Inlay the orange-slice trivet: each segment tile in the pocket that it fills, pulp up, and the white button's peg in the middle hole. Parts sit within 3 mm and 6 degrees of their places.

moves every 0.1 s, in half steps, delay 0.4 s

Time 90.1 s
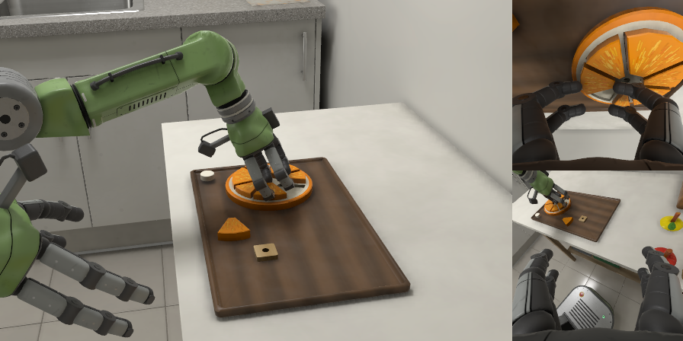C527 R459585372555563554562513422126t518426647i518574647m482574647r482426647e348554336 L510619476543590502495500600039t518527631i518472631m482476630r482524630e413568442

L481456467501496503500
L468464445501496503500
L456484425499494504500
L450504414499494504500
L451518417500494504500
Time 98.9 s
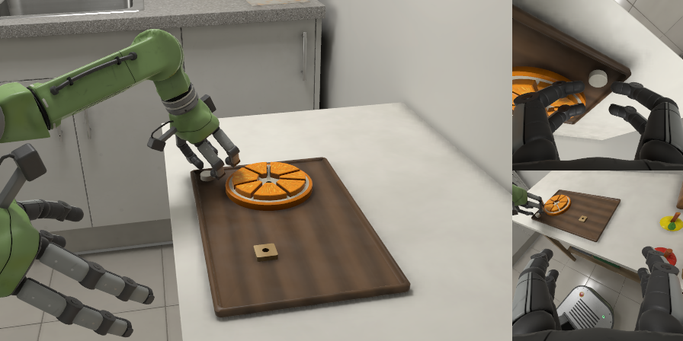C527 R459585372555563554562513422126t518426647i518574647m482574647r482426647e348554336 L481620499531592524438500579031t519524631i518477631m482476631r482523631e401569436

Lt500497500
Lt500497498i500506497m500506497r500494497
Lt500493495i500514493m500513493r500487493
Lt500491494i500517491m500514492r500486492
L498494499t500492495i500513493m500507496r500492496
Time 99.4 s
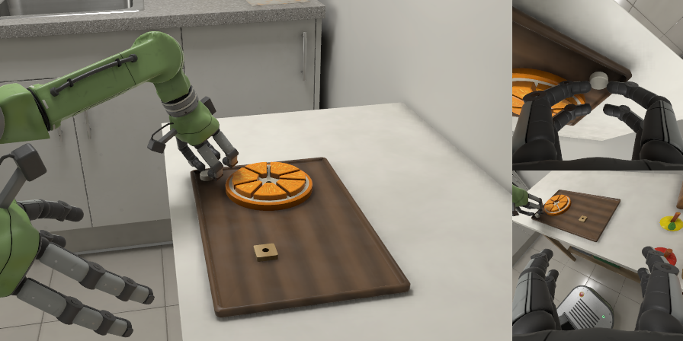C527 R459585372555563554562513422126t518426647i518574647m482574647r482426647e348554336 L481621499531592524438500579019t519519631i518484631m482484631r482516631e401569436

L498486499t500492496i500512495m500502501r500498501
L500474500t500494497i500509496m500499502r500500502
L503464499t500495497i500507497m500498502r500502502
L516458491500506500500t500496498i500506497m500497502r500503502
L536458484500510500500t500497498i500505498m500497502r500504502
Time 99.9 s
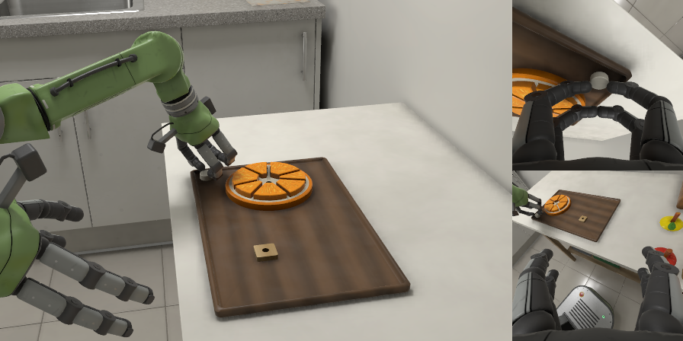C527 R459585372555563554562513422126t518426647i518574647m482574647r482426647e348554336 L481621499531592524438500579018t519519631i518484631m482494626r482507626e400569436

L563466477500514500500m500497501
L583478468499516502500t500498499i500504498m500497501r500503501
L594492463500518500500
L593502465500518500500
L571516472498516499500i500503499
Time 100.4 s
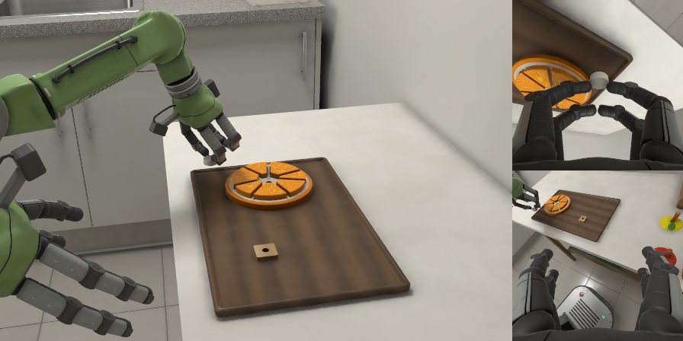C527 R459584372555563554562513422126t518426647i518574647m482574647r482426647e348554336 L484612497532592524441500581018t519519631i518484631m482491629r482509629e403567438

L548524480498512499500m500499501r500501501
L521520489501508498500t500498499
L506506496501504498500
L496500499
hold
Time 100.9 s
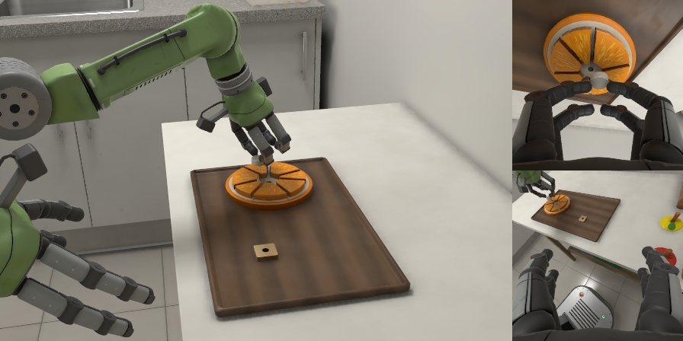C527 R460585372555563554562513422126t518426647i518574647m482574647r482426647e348554336 L507611489534592518454500589018t519519631i518484631m482488630r482512630e417565444

hold
hold
L500506500
L500514500
L500516500501498498500
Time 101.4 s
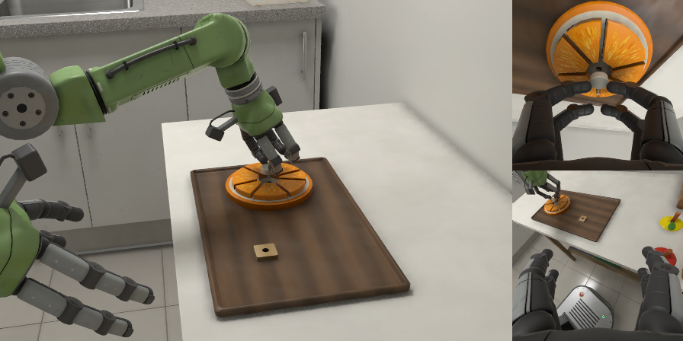C527 R459585372555563554562513422126t518426647i518574647m482574647r482426647e348554336 L510613488536592517457500590018t519519631i518484631m482487630r482513630e418566444

L500512500
L498510499
L498508499
L499506497
L499504497
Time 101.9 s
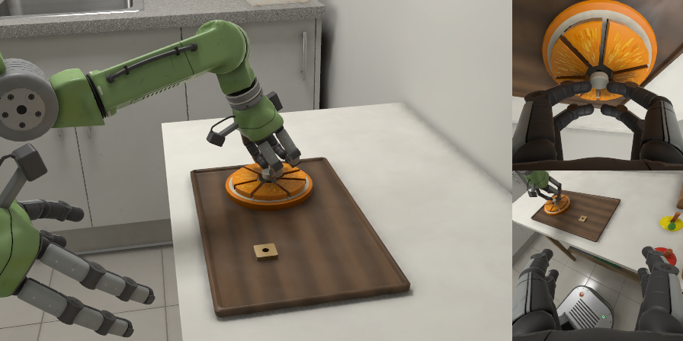C527 R459585372555563554562513422126t518426647i518574647m482574647r482426647e348554336 L510616488536592517457500590018t519519631i518484631m482487630r482513630e418566444

L498504499
hold
hold
Lt500499500i500502499
Li500501500
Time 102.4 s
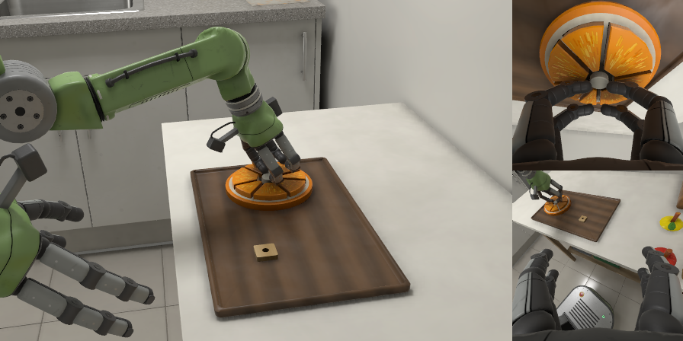C527 R459585372555563554562513422126t518426647i518574647m482574647r482426647e348554336 L510618488536592517456500590018t519519631i518484632m482487630r482513630e418567444

Lt500501500i500499500
L500498500t500502500i500498500m500498500r500502500
Lt500503500i500497500m500497500r500503500
Lt500504500i500497500m500496500r500504500
Lt500507501i500494500m500492500r500508500
Lt500512501i500490499m500487500r500513500
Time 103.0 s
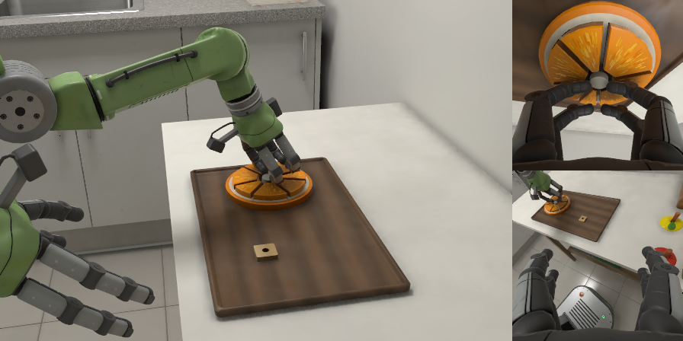C527 R459585372555563554562513422126t518426647i518574647m482574647r482426647e348554336 L510618488536592518456500590019t519519631i518484632m482487630r482513630e418566444

Lt500516501i500488499m500485500r500515500
L498500499t500514501
Lt499511501
hold
Lt499503501
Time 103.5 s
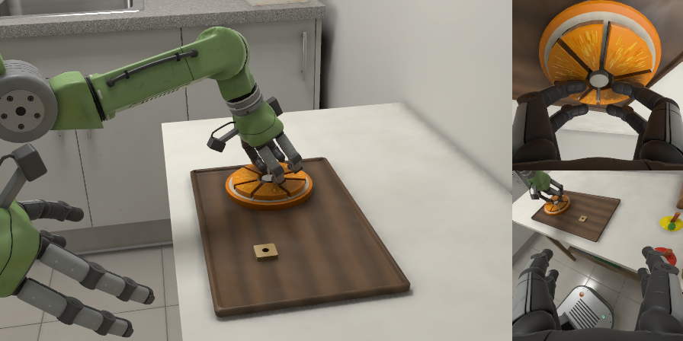C527 R459585372555563554562513422126t518426647i518574647m482574647r482426647e348554336 L510618488536592518456500590036t519528631i518475631m482477631r482523631e418566444

Lt500500501
Lt500498502
Lt500497502
L498498499
L501494498t501497501
L501486498t501496500
L496456499
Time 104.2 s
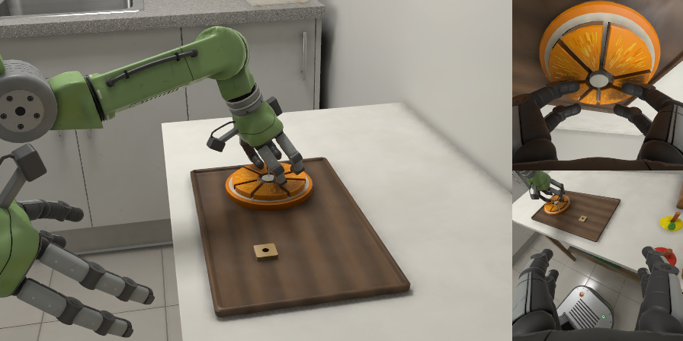C527 R459585372555563554562513422126t518426647i518574647m482574647r482426647e348554336 L510618488536592518456500590054t518538632i518468631m482468631r482532631e418566444

L491428496t500497498
L484418492
L476420489
L473428487
L472434489499502502500
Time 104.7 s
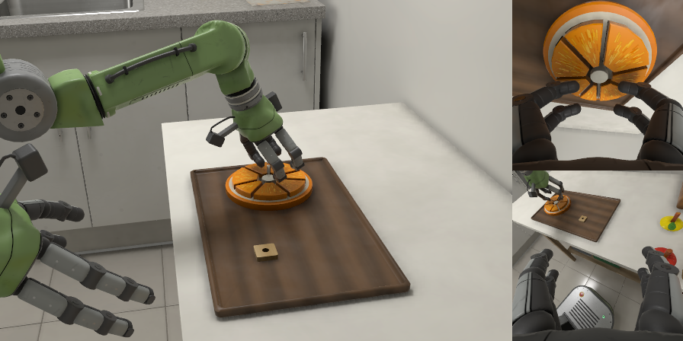C527 R460585372555563554562513422126t518426647i518574647m482574647r482426647e348554336 L510612488536592518456500590049t519533633i518468631m482468631r482532631e418565444

Re500498500 L475446488e494494498
L476458489
L482472491
L487480495
L493490497
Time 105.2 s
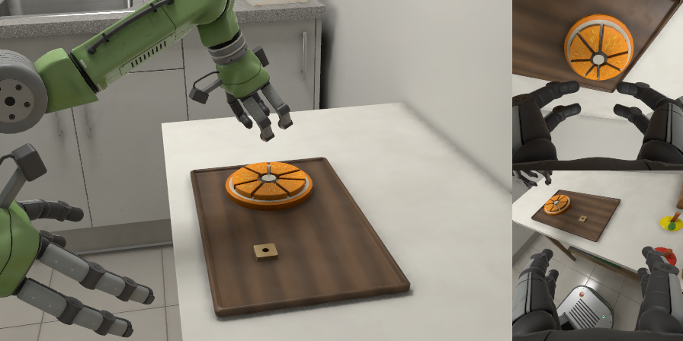C527 R459585372555563554562513422126t518426647i518574647m482574647r482426647e348554336 L504594485536592517457500590047t519532631i518468631m482468631r482532631e415562443

hold
hold
hold
hold
hold
